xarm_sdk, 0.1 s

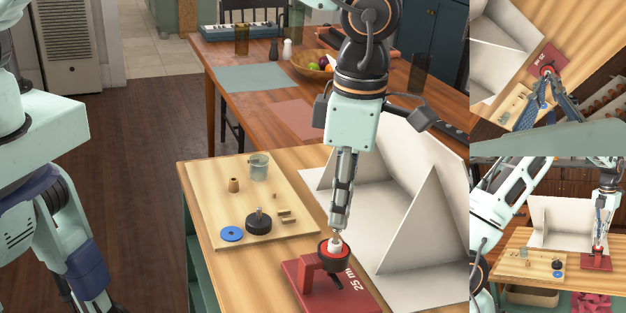R 624 122 160, -1 0 -100, 20 -98 0, 13. Base. Camera 770 -431 566, -43 75 -50, 87 50 1
arm.set_servo_cartesian([623.8, 122.4, 159.9, -179.8, 0.5, 11.4])
arm.set_gripper_position(78)
base.move(0.0, 0.0, 0.0)

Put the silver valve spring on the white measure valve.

arm.set_servo_cartesian([623.8, 122.4, 139.9, -179.8, 0.3, 11.4])
arm.set_gripper_position(50)
